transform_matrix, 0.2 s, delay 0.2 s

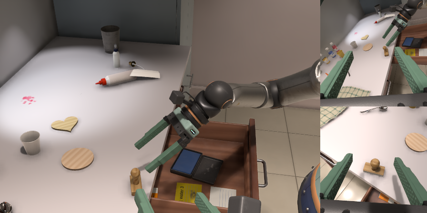R 495 -203 232, 76 28 -58, 33 -94 -2, 80. L 440 112 425, 28 -92 -26, -94 -20 -29, 80. Camera 452 461 815, 1 -83 -55, -100 -1 0
right matrix: 0.554 0.333 0.763 0.495 0.180 -0.943 0.281 -0.203 0.813 -0.018 -0.582 0.232; gripper: 0.080
left matrix: -0.211 -0.936 0.281 0.440 -0.328 -0.203 -0.923 0.112 0.921 -0.287 -0.265 0.425; gripper: 0.080

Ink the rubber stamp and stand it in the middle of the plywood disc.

right matrix: 0.554 0.333 0.763 0.501 0.179 -0.943 0.281 -0.202 0.813 -0.019 -0.582 0.223; gripper: 0.058
left matrix: -0.211 -0.936 0.281 0.440 -0.329 -0.202 -0.923 0.112 0.920 -0.287 -0.265 0.425
